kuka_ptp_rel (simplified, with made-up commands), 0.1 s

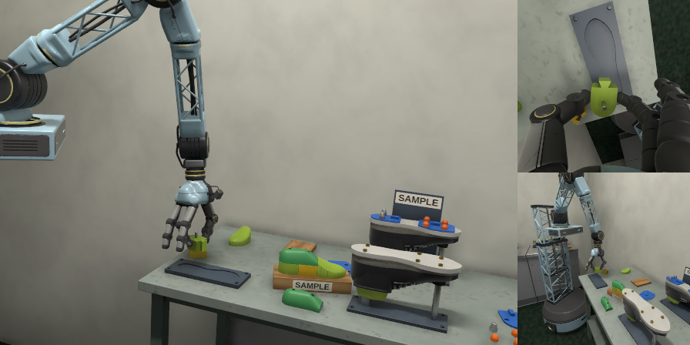R joints 25 51 22 126 93 -24 40, 566 -85 97, 5 -14 -99, -82 -56 4, 40, tips 0 -33 175, 30 95 177, 0 30 178, -30 95 177. Torso joints 679. Camera 316 -1562 629, 27 94 -21, 96 -26 7

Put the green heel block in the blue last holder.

PTP_REL {A1 0.21, A2 0.20, A3 -0.90, A4 0.89, A5 -4.70, A6 1.07, A7 -0.85}
GRIP(25.2)
